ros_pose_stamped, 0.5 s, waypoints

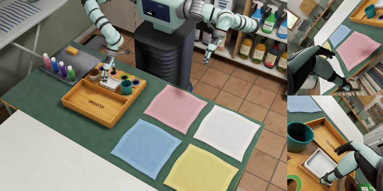R 603 -1 103, -1 1 -100, 100 2 -1, 77, tips 12 -5 104, 18 84 105, 3 84 105. L 342 444 236, 0 0 -100, -100 0 0, 81, tips 13 10 103, 18 -89 104, 3 -89 105. Base. Camera 1566 830 1333, -56 -36 -74, -52 85 -2
right_pose: {position: {x: 0.6035, y: -0.0011, z: 0.1026}, orientation: {x: -0.701, y: -0.713, z: -0.002, w: 0.007}}
right_gripper: {position: 0.0772}
right_thumb: {thumb_x: 0.0124, thumb_y: -0.0055, thumb_z: 0.1043}
right_index: {index_x: 0.0177, index_y: 0.0841, index_z: 0.1054}
right_middle: {middle_x: 0.0034, middle_y: 0.0844, middle_z: 0.1054}
left_pose: {position: {x: 0.3421, y: 0.4444, z: 0.2358}, orientation: {x: 0.707, y: -0.708, z: 0.000, w: 0.001}}
left_gripper: {position: 0.0806}
left_thumb: {thumb_x: 0.0127, thumb_y: 0.0103, thumb_z: 0.1033}
left_index: {index_x: 0.0178, index_y: -0.0890, index_z: 0.1043}
left_middle: {middle_x: 0.0035, middle_y: -0.0895, middle_z: 0.1053}
base: {forward: 0.0000, left: 0.0000, turn_left: 0.000}

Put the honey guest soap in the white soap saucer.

right_pose: {position: {x: 0.5873, y: -0.0279, z: 0.1252}, orientation: {x: -0.701, y: -0.713, z: -0.002, w: 0.007}}
right_gripper: {position: 0.0632}
right_thumb: {thumb_x: 0.0125, thumb_y: 0.0024, thumb_z: 0.1045}
right_index: {index_x: 0.0176, index_y: 0.0770, index_z: 0.1055}
right_middle: {middle_x: 0.0034, middle_y: 0.0767, middle_z: 0.1054}
left_pose: {position: {x: 0.3422, y: 0.4446, z: 0.2357}, orientation: {x: 0.707, y: -0.708, z: -0.001, w: 0.000}}
base: {forward: 0.0001, left: 0.0000, turn_left: 0.000}
